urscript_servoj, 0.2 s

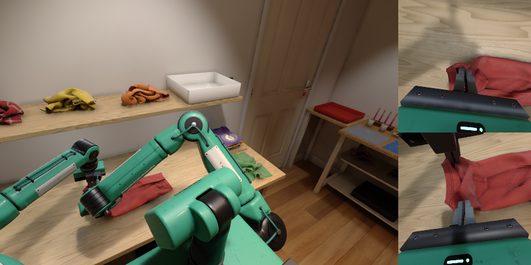R joints 132 -11 -113 100 -91 66 -66, 513 173 87, 62 0 -79, -5 -100 -4, 4. L joints 104 35 -92 94 93 -93 53, 639 173 89, 16 4 -99, -9 -99 -6, 3. Torso joints 395. Base. Camera -118 174 757, 70 -51 -51, -55 -83 7
servoj([2.3009, -0.1886, -1.9657, 1.7424, -1.5809, 1.1566, -1.1500]) # right
rq_move(245) # right
servoj([1.8158, 0.6180, -1.5981, 1.6432, 1.6167, -1.6281, 0.9215]) # left
rq_move(247) # left
set_torso([0.395])
set_base([0.000, 0.000, 0.0000])

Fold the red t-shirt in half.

servoj([2.3025, -0.1805, -1.9664, 1.7518, -1.5843, 1.1531, -1.1461]) # right
rq_move(242) # right
servoj([1.8172, 0.6106, -1.5989, 1.6410, 1.6162, -1.6306, 0.9256]) # left
rq_move(243) # left
set_base([0.000, -0.026, 0.0001])
